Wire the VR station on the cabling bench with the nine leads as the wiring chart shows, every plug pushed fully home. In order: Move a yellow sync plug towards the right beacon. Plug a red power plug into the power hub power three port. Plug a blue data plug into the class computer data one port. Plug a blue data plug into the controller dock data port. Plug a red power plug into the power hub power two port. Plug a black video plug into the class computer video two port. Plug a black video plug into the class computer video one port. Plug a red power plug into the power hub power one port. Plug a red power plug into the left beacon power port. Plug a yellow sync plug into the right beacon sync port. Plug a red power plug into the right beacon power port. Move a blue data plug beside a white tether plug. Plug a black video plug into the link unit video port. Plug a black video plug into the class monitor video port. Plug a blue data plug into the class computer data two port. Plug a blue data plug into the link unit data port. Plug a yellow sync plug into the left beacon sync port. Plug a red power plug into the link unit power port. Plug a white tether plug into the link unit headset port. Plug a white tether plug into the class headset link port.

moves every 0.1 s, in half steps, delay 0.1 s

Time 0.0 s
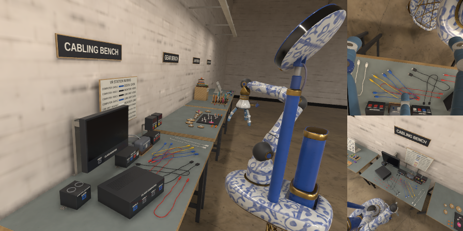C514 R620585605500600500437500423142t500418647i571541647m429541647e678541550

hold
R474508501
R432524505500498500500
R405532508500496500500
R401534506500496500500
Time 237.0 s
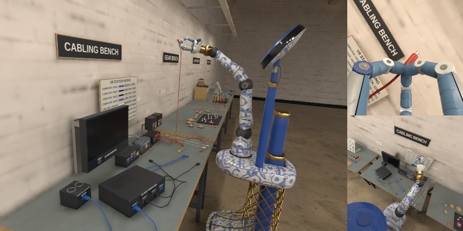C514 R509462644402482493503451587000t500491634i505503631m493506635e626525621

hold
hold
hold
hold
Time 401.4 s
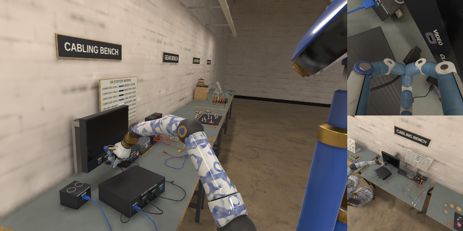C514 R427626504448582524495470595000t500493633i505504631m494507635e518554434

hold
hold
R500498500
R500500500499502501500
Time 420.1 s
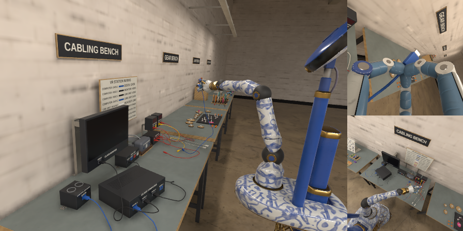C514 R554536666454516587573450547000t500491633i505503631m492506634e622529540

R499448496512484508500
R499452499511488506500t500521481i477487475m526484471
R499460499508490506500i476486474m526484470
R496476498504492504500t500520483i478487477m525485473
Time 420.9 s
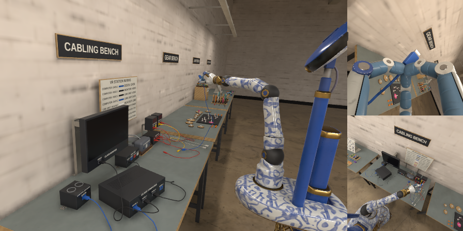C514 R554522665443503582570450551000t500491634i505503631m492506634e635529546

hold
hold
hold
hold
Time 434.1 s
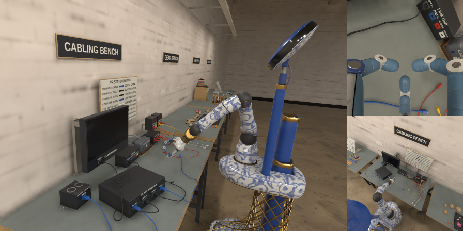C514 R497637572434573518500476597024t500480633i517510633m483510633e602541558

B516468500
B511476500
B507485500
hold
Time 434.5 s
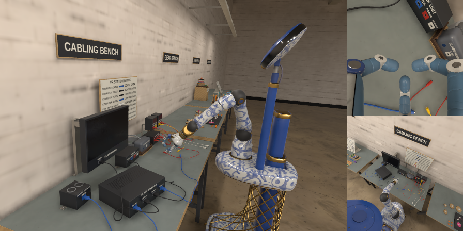C514 R495637589434573518500476597024t500480633i517510633m483510633e600541576

hold
hold
hold
hold
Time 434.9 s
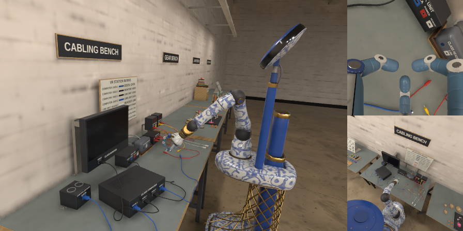C514 R495637590434573518500475597024t500480633i517510633m483510633e600541576

hold
R508504506501508499500
R518508514500518497500
R526512520499528496500
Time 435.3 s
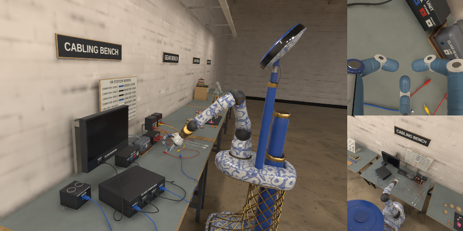C514 R496637590435573520502475597024t500480633i517510633m483510633e600541575

R531516526500534494500
R533516524502534493500
R533516524499534493500
R533516527499536493500
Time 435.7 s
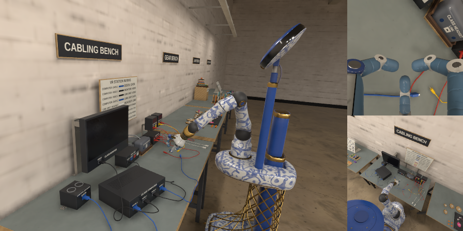C514 R502641596444575534523475594024t500480633i517510633m483510633e601543570

R533514527499536493500
R533514524499536493500
R533516527499536493500
R531516526497534494500
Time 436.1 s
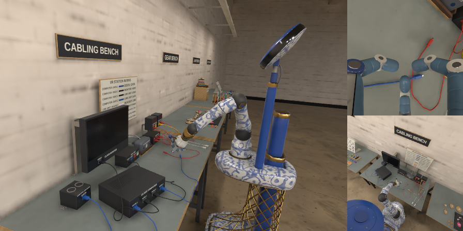C514 R511645603461579547549474583024t500480633i517510633m483510633e600546567

R531516526497534494500
R531516529497536494500
R531516529497536494500e484518491
R530520527496534496500e482522483
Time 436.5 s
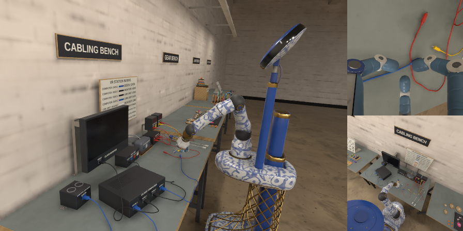C514 R517648608475581553566474570024t500480633i517510633m483510633e597548567

R527522524495534494500e478524485
R520524522496532496500
R512526516497526497500
R506524513497518497500
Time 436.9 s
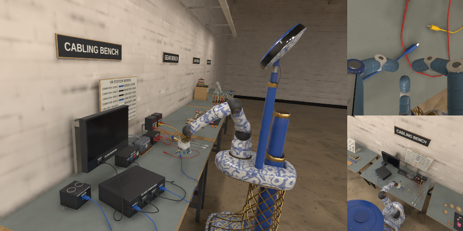C514 R524653614492583555581473552024t500480633i517510633m483510633e592553564

R501522510497510497500e482520495
R500512506499504499500
R500502500500502500500
hold
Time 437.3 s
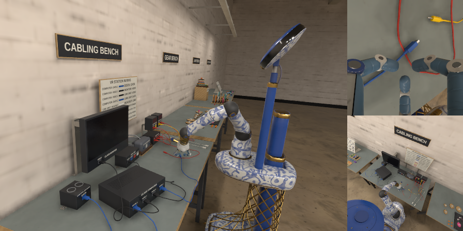C514 R524657616499584555585472545024t500480633i517510633m483510633e588557563

hold
R498506515500498500500t500497500i502501500m498502500
R495512531500496500500
R493516546499496501500i502501500
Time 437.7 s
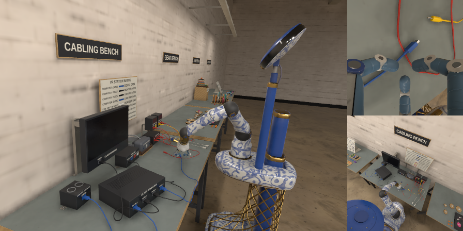C514 R524658617499584555585472545025t500480633i518510633m482510633e588557563

R493520552500496500500
R495524548500496500500
R497524535500496500500
R499522520
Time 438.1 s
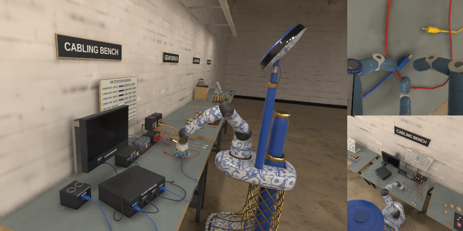C514 R523663627497584554584472547029t500478633i519511633m481511633e582559567

R500520508500498503500
R500512500
hold
hold
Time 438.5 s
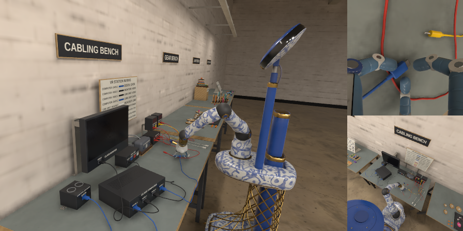C514 R522667630496584554583473548029t500478633i519511633m481512633e579561567

hold
Rt500506500i495497500m504497500
hold
Rt500505500m504497500
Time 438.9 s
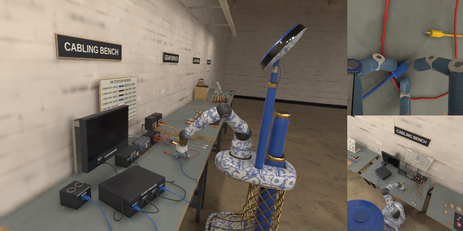C514 R522667630496584554583473548027t500479633i519511633m481511633e580561567

Rt500504500i495497500m505497500
Rt500499500i495497500m500500499
Ri495497500m500500499
Ri495497500
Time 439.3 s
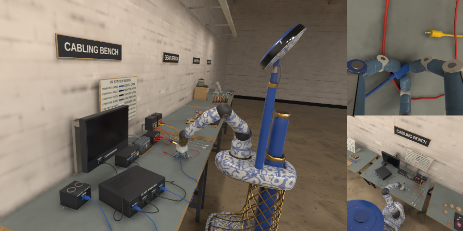C514 R522667630496584554583473548017t500483634i512507633m485510634e580561567

Ri495497499
Ri495497499
Rt500501499i497498499
Rt500504498i497498497m504497498
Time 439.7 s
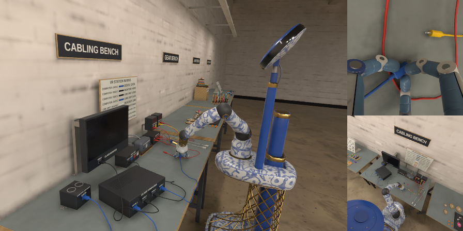C514 R522667630496584554583473548014t500482633i507504632m485509632e580561567

Rt500503500i499499500m502499500
Rt500502499i499499499m502498499
Rt500504497i496498497m505495496
Rt500507495i492496494m509493493
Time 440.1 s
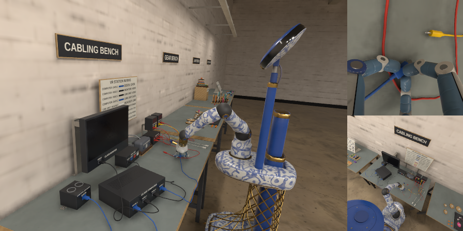C514 R522667630496584554583473548011t500483633i504502631m485510633e580561567

Rt500508495i492495494m510492492
Rt500509495i494496496
Rm507490494
Ri499500501m505489495
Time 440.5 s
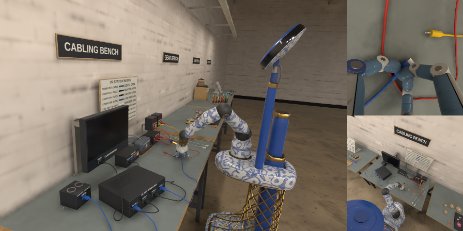C514 R522667630496584554583473548008t500483633i497498625m490512631e580561567

R500496500t500509494m504488495
R500490500500500503500
R503482500500502508500
R504478502499502517500i501501501m503486494
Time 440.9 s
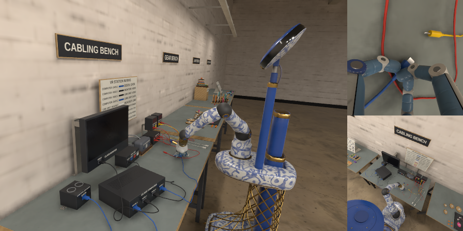C514 R522666630495584554583474548009t500484633i495497625m490512631e580560567

R504478504499504525500
R503476506498506531500
R504478507500506533500i499499499e536496471
R504482510501506534500e533504468
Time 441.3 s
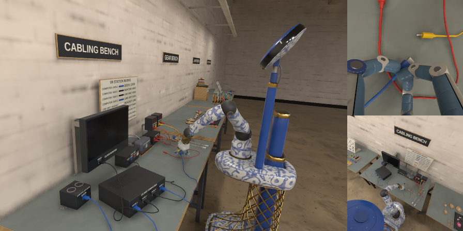C514 R523660630479582553589493545009t500483633i496498626m490511632e589556564

R504484513501506534500e525504474
R503488519501506534500e518504481
R503494521501506534500e508504490
R503498521501506534500t500510493m503486494e500502500
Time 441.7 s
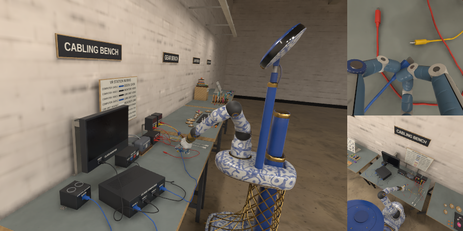C514 R523657634461574555590516541010t500483633i495497625m489511632e593556560

R503500521502504533500e491498508
R504498523502506533500e483494518
R503498521501506534500e479494524
R503500519502504533500e475498526
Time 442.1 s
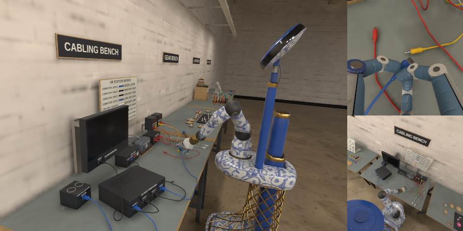C514 R523656638448564557585536538010t500483633i495497625m489511632e591555562

R504508510504504529500e468508521
R501514504503504521500e468514512
R501516501501502516500e471518507
R500512500e481512503
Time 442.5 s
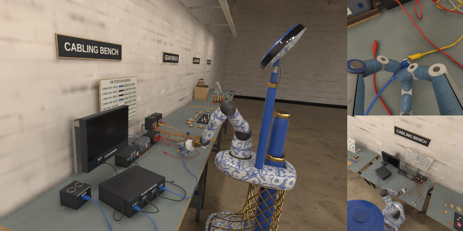C514 R523657641438550560577552536010t500483633i495497625m488510633e585557566

R500506500500500503500e491504502
Re499500501
hold
hold
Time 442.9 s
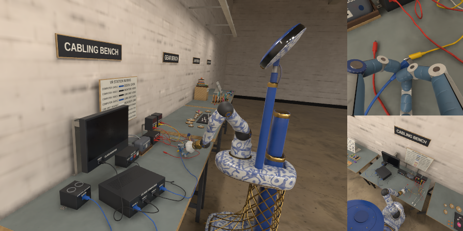C514 R523659641436548560575555536010t500483633i495497625m487510633e582559567

Rt500505497m504495497
Rt500499500m501500500
R500498500i501501500m499500500
Rt500498500i502501500m498501500
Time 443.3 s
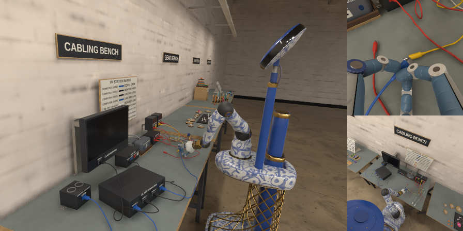C514 R523659641436548560575555536010t500483633i495497625m488511633e582559567

Rt500497500i504502501m496501500
Rt500493500i516509505m492503500
Ri521512506m492502500
Rt500497500i518511506m496501500
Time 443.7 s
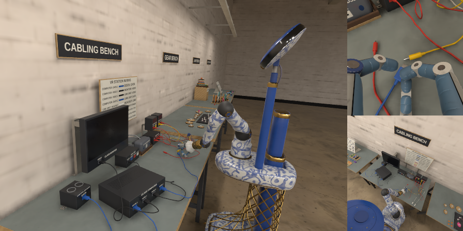C514 R523659641436548560575555536016t500478633i504502628m482512633e582558567

Rt500501500i511507504m500499500
Ri506503502
hold
Rm500499500
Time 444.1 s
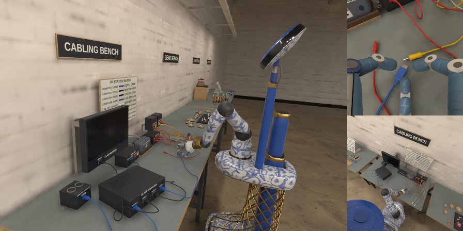C514 R523659641436548560575555536029t500477633i519511632m481512633e582558567

Ri501501500
R501498501
R500486500
R500466500
R500446500
R501430501e560446513
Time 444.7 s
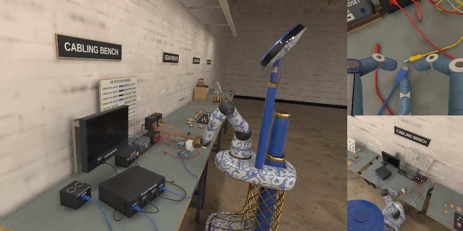C514 R523655641436548560575555536030t500478633i520511632m480511633e585555568

R499420501
R500418500
R500424500
R500432500e562476498
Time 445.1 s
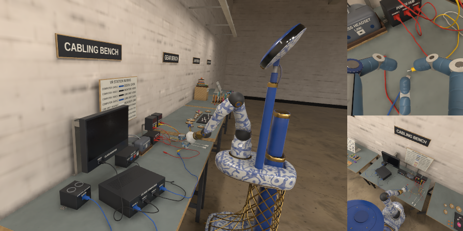C514 R523638641436549560575555536030t500478633i520512632m480511633e600542573

R499444501
R499458499
R500474500
hold
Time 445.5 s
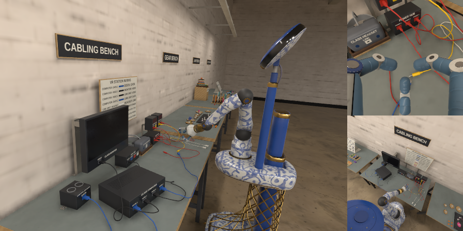C514 R523626641436549560575555536030t500478633i520512632m480511633e612538572

R499498501
hold
hold
hold
